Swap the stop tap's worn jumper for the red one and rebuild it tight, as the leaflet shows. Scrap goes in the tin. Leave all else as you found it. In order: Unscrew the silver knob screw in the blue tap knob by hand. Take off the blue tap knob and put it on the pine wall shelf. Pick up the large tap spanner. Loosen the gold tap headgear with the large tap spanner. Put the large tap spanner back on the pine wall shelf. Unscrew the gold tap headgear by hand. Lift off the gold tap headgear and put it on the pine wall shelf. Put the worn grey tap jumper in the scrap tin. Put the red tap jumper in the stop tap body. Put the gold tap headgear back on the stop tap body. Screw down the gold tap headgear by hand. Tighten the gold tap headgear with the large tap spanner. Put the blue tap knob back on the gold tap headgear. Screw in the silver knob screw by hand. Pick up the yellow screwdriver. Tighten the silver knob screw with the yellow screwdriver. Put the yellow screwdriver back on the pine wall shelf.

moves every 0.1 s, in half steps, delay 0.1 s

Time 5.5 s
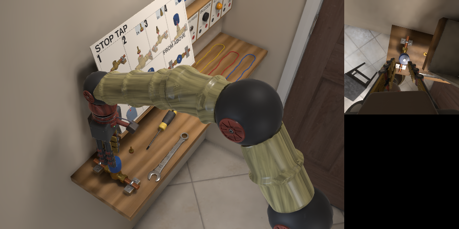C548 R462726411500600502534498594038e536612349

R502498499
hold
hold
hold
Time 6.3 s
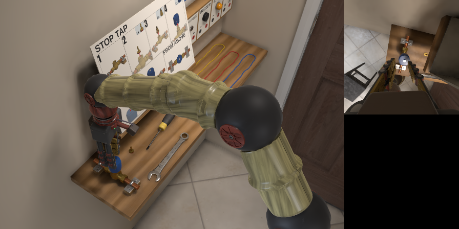C548 R463728411500600502534498594038e536615350

R502508506
R504508505
R502506506
R501506504
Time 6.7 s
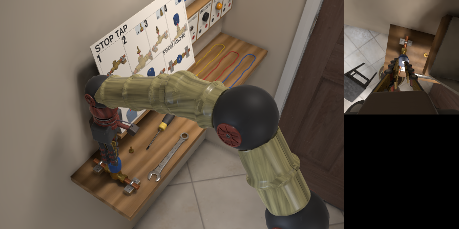C548 R463730413500600502534498594018e536616350

R502506506
R503506503
R503506503
R502504501
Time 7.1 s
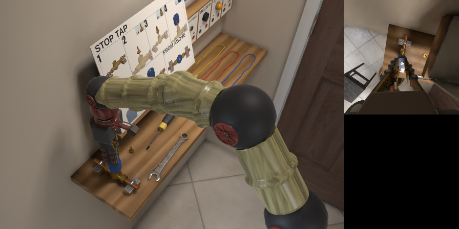C548 R463732414500600502534498594017e535617352

R502502499
R502502499
R502502499
R502502499
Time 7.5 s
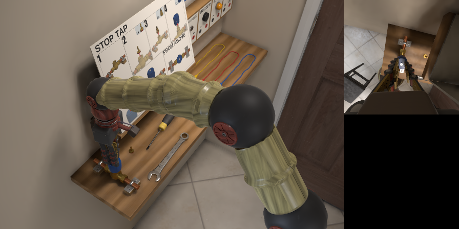C548 R463734414500600502534498594018e535617352

R502496499
hold
hold
R501498498
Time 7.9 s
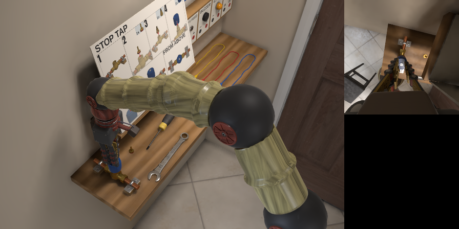C548 R463733414500600502534498594017e535617352

hold
hold
hold
R502500499500500500491
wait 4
R502500499500500500500
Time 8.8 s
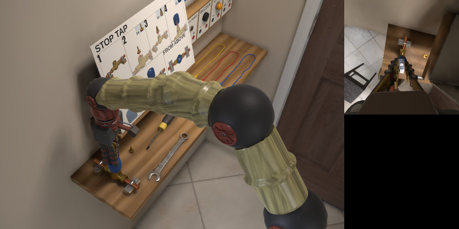C548 R463734414500600502534498594012e534617352

R501498498
hold
R501498498500494500500
R501498498500460500497
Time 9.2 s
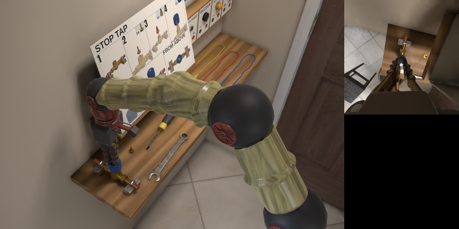C548 R463734414501600501534498594008e534617352

R501498498500424500500
R501498498499406498500
R501498498499404498507
R501498498499402498500
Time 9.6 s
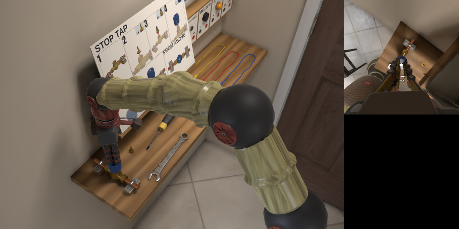C548 R462734414501600501481499598007e534617352

R501498498499402498490
R501498498499402498514
R503498497500408500510
R503498497500442500500
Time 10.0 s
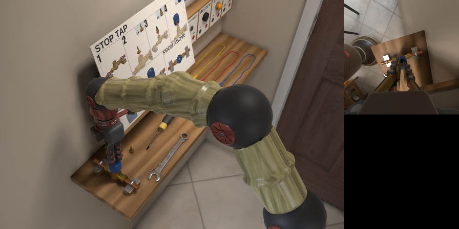C548 R462734414501600501422500563007e534617352

R503498497502478499500
hold
R504498499500500500500
R502498499
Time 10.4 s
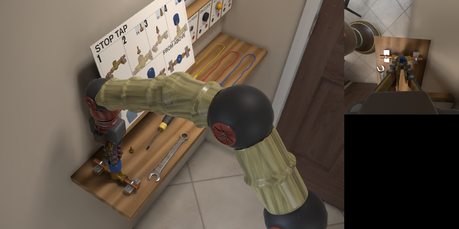C548 R462734414501600502412500548013e534617352

hold
hold
hold
R502498499501544502500
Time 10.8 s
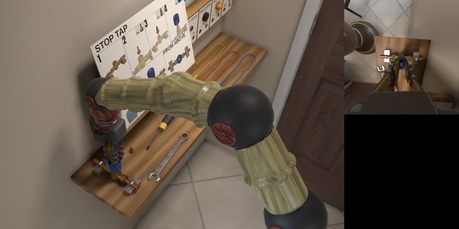C548 R462734414501600502412500548016e534617352

R502498499501588502500
R502498499501608502500
R502498499501610502500
R502498499501610502500
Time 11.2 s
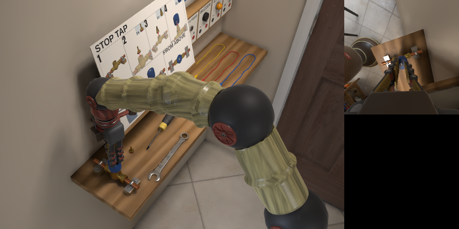C548 R463734414500600501453499588017e534617352

R502498499501608502500
R502498499501608502500
R502498499501608502500
R502498499501608502500
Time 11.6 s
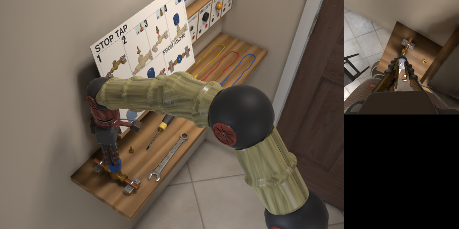C548 R463734414500600501520499598017e534617352

R502498499501608502500
R502498499501608502500
R502498499501608502500
R501498498501608502500
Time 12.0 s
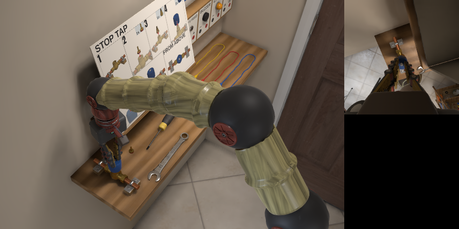C548 R463734414500600501583499555017e535617352

R501498498501608502500
R501498498501608502500
R502498499501608502500
R502498499501608502500
